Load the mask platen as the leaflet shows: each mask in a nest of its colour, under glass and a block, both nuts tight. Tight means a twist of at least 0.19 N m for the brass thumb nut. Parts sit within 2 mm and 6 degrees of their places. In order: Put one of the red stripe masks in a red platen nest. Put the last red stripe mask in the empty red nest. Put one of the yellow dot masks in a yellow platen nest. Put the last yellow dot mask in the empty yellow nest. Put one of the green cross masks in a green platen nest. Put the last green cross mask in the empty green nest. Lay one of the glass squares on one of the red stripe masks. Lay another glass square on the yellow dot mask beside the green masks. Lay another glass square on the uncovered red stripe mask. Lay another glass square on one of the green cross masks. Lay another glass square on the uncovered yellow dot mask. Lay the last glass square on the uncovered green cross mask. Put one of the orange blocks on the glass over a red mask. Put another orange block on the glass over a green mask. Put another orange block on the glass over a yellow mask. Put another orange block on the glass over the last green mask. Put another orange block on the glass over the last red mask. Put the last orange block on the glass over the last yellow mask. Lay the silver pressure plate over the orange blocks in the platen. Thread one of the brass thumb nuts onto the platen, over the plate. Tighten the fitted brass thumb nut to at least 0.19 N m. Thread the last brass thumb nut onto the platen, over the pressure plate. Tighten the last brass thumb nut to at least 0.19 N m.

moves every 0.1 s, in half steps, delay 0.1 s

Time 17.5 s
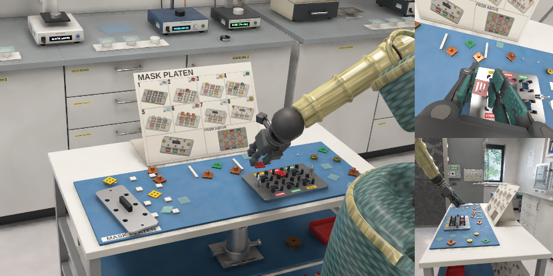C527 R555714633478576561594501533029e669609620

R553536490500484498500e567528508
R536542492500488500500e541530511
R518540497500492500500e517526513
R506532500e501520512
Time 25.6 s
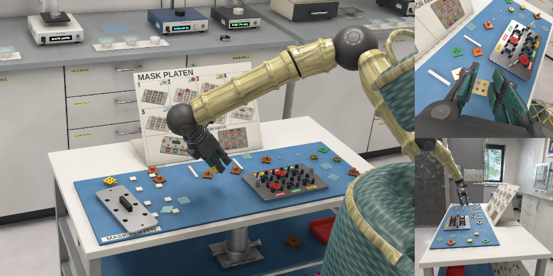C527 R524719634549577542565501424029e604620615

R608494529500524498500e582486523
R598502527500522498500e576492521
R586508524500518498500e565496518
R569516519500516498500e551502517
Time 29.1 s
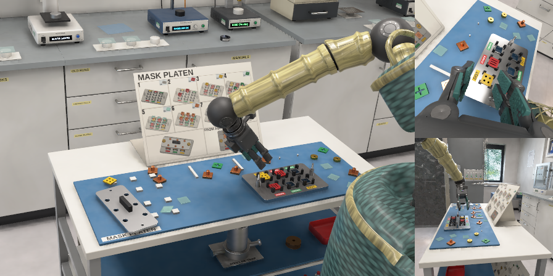C527 R548719643551577539561500421054e625616621

R393488491502444500500e453500483
R391492491500442500500e457504485
R389496493500442500500e461506489
R391498491502442502500e463508492
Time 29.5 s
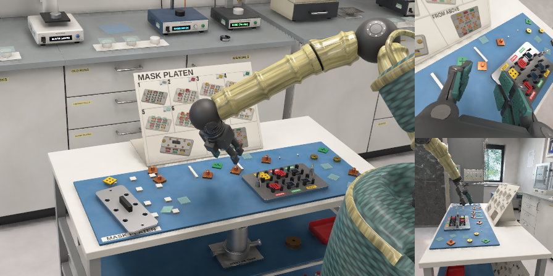C527 R522715641528577558590499457054e612616617

R391502491502442502500e468512494
R389504491500442502500e472516498
R389504491500442502500e474522502
R391506491500442502500e476524504
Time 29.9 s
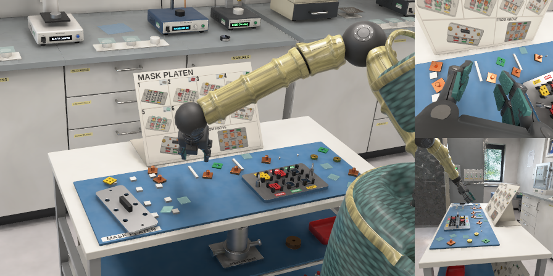C527 R501716639505577564600499493054e606619616

R391508489500442502500e476528506
R391508489500442502500e478532507
R393512489500442502500e479540511
R393514489500442502500e477546512
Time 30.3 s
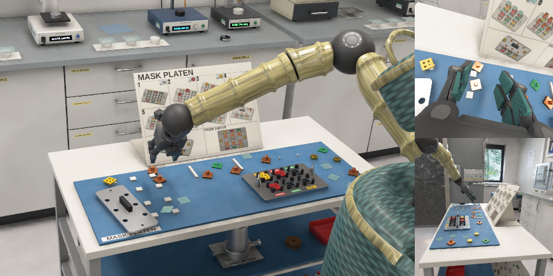C527 R477717637479577560594499535054e600625616

R393516491500442502500e475550512
R403518493500446502500e475552512
R415518492500452504500e477552512
R429520493500460504500e479550509
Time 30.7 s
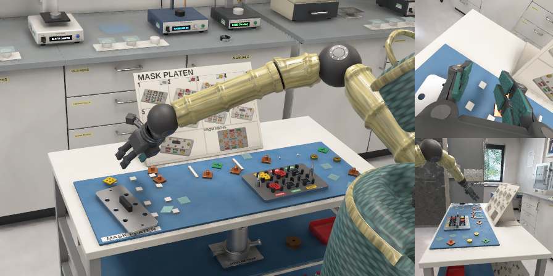C527 R452721634455577544569499572054e592638618

R444522496500468502500e480546507
R458520497500480502500e482536503
R470520498500490502500e482528499
R486516499
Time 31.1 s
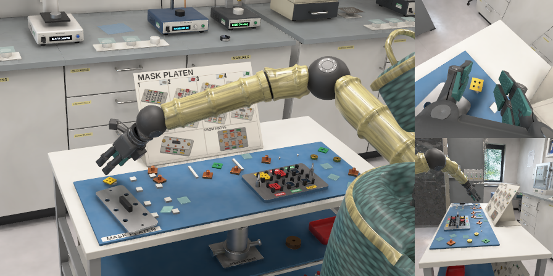C527 R442725633447577535554499584054e588644618

R494510498
hold
R500502500
hold
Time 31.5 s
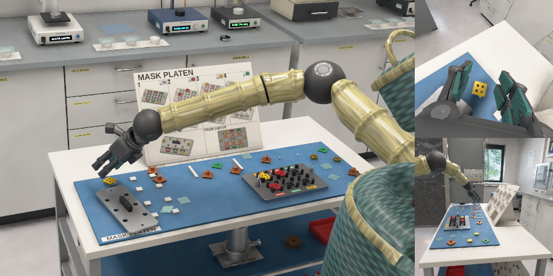C527 R440727633446577534553500585054e586647618

hold
R502514500500500500485
R502526500
R500528500
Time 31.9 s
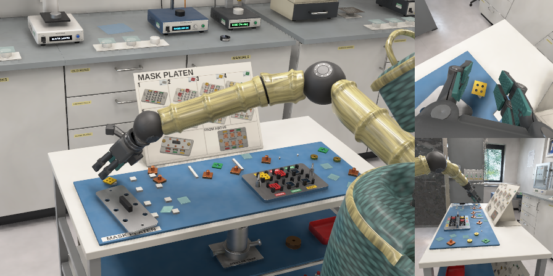C527 R440730633446577534553500585042e586648618

R500520500
R500512498
R500508498e500510504
hold
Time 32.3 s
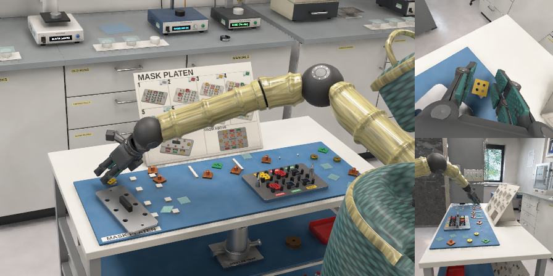C527 R440733633446577534553500585039e585649618

R500502502
hold
R500500498500500500481
hold
hold
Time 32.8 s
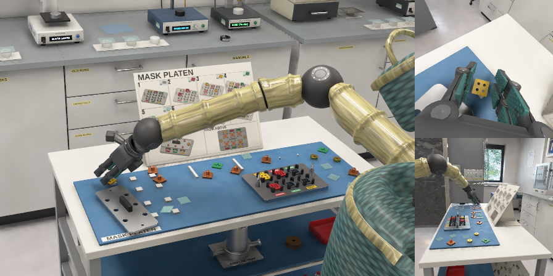C527 R440734633446577534553500585039e585650619

hold
hold
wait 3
R504482500
R514464501
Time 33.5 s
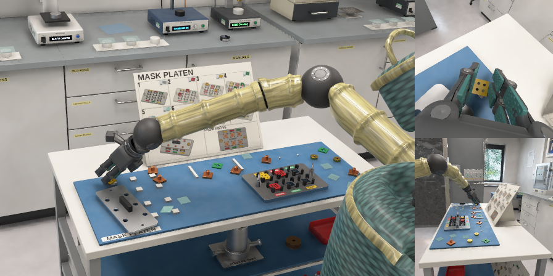C527 R440734633446577534553500585029e585650619

R542458501500504500500e539464511
R570468503500508500500e559460520
R593474508500510500500e576452523
R607478507498512498500e584452522
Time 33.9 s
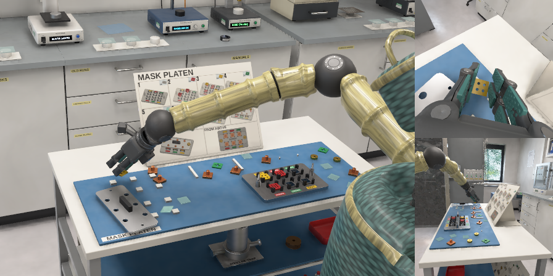C527 R451726634446576536556500583029e593642621

R611482505498512498500e586456520
R611486507500512498500e587460518
R611490507500512498500e587464516
R613492506498514498500e587470514
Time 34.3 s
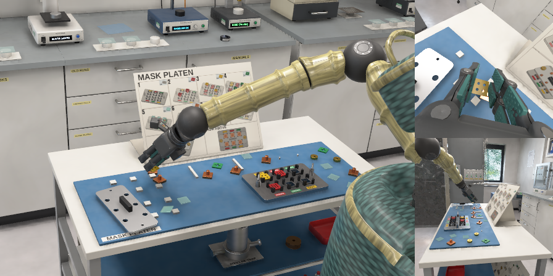C527 R474722635450576541563500578029e612633626

R613492506498514498500e589474512
R613492506500514498500e591476510
R613494506500514498500e591478508
R613496506500514498500e593482506
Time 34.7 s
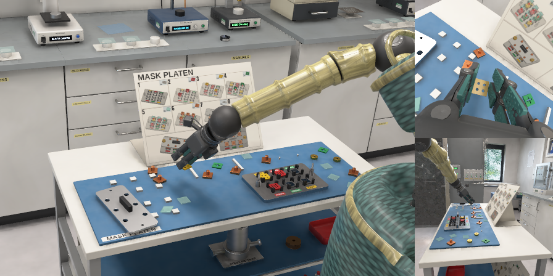C527 R499720637454576546570500571029e631627629

R613496506498514498500e592486502
R613496508498514498500e594490500
R613498506500512498500e596492498
R613500506500512498500e596496494
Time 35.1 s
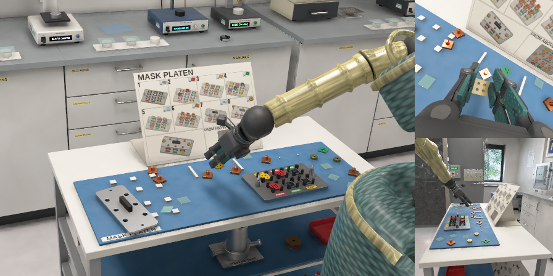C527 R523719639459576549577500564029e652624630

R611500507500514500500e598500491
R613500506500514500500e599502487
R613502506500514498500e601506485
R613504506498514498500e601510481
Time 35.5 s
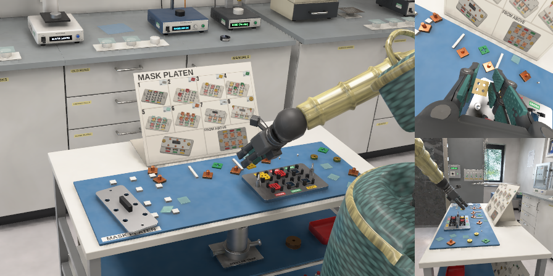C527 R547719640463576553582501557029e674624628

R611506507500514498500e603518481
R611506507500514498500e603524477
R601508507500512498500e597524475
R591512506500512498500e585526476
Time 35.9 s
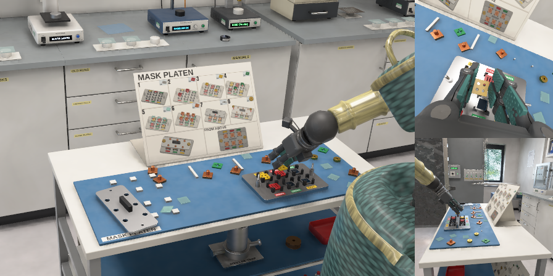C527 R571720642468576556587501548029e697628624

R575514505500510498500
R560514504500508500500
R546518503
R530518500
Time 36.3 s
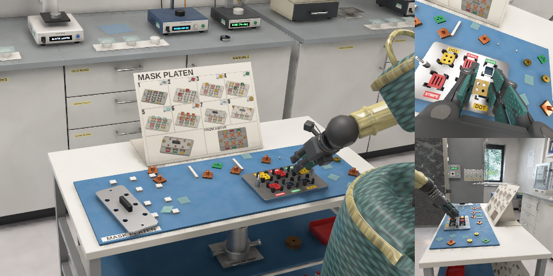C527 R587723643472576558590501543029e713634619

R514516499500500498500
R504510500
R498504500
hold
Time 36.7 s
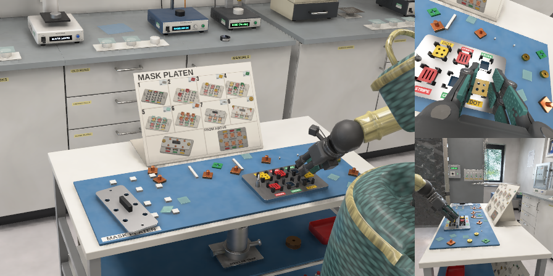C527 R590726643472577558590500543029e717636618

hold
R500500500
R500502500
R500506498
R500510498500502500500
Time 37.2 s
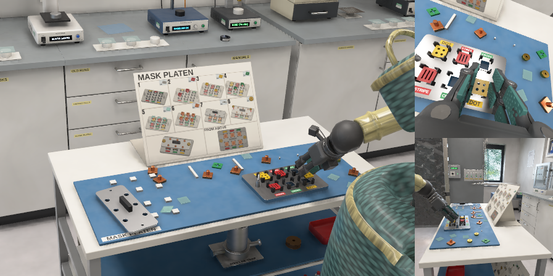C527 R590726643472577558590500543029e717636619

R500510498
R498510500e500512506
R498512500e500512506
R500510500
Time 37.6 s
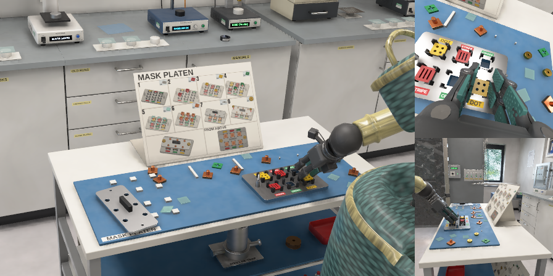C527 R589729643473577558591500542029e716638620

R500506500
R500502500500500500510
R500500500500500500506
hold
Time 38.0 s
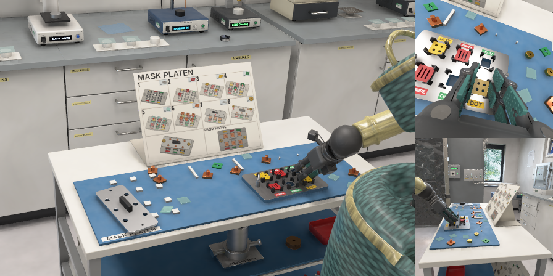C527 R590730643472576558591500542038e716639620

R500500498
hold
hold
hold
R498482500
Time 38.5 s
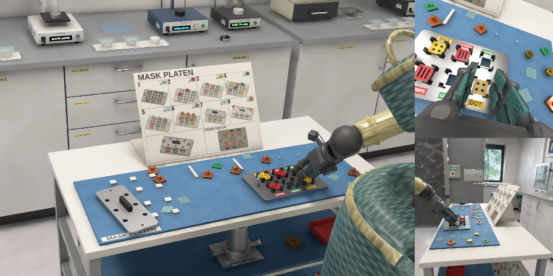C527 R590730643473576558591500542035e716639620

R500464502
R507452514500510500500
R514452531500520500519e501480490
R522462553500528500500e498486494
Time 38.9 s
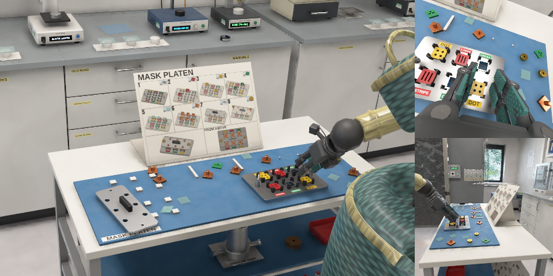C527 R590723645474576559592500540035e717636618

R529478568500532498500e494490500
R533488576500534498500e488494505
R533496578500536500500e486498507
R535504576500536500500e483500509
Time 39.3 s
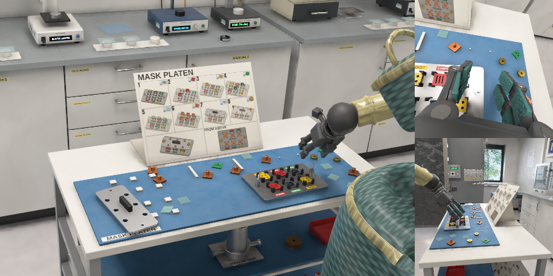C527 R596718659488577563598500518054e717634618

R535508576502534500500e479500511
R535510578502534500500e477500514
R533514576500534500500e473502516
R533516576500536498500e469506520
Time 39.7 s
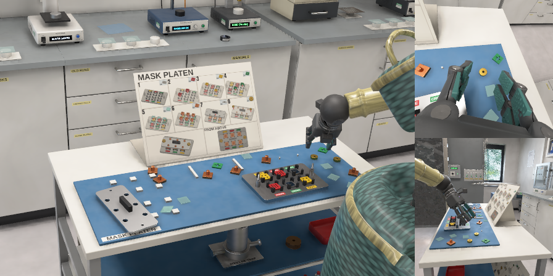C527 R604719675505577564600501492054e713634620

R533520572502534498500
R529520566502530500500
R526520556500528500500
R521518547500524500500e475510516
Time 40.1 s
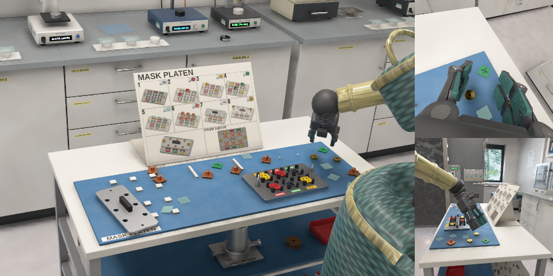C527 R611724693522577560594500465054e705635624

R517518539502518500500e479514515
R514516531502512500500e485512511
R509516521500508500500e489508509
R505512512e490508507
